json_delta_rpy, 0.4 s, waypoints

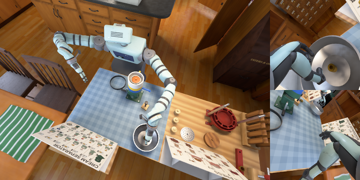R 498 -202 201, 0 0 -100, 58 81 0, 81, tips 13 -30 90, 18 108 91, 3 109 93. L 748 390 102, 0 0 -100, -99 -17 0, 25, tips 13 -13 90, 13 -65 92, 5 -36 62. Base. Camera 877 321 970, -45 -12 -88, -32 95 3

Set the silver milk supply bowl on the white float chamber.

{"right": {"position": {"x": 0.3, "y": 0.0, "z": -0.2}, "rotation": {"roll": 0.1, "pitch": 0.0, "yaw": 0.0}, "thumb": {"thumb_x": 0.0, "thumb_y": -0.5, "thumb_z": -0.1}, "index": {"index_x": 0.2, "index_y": -0.4, "index_z": 0.6}, "middle": {"middle_x": -0.1, "middle_y": 0.0, "middle_z": -0.1}}, "left": {"position": {"x": 0.1, "y": -0.8, "z": -86.0}, "rotation": {"roll": 0.0, "pitch": 0.0, "yaw": -0.1}, "thumb": {"thumb_x": -0.1, "thumb_y": 0.2, "thumb_z": 0.0}, "index": {"index_x": -0.1, "index_y": 0.1, "index_z": -0.8}, "middle": {"middle_x": 0.0, "middle_y": 0.0, "middle_z": 0.1}}}
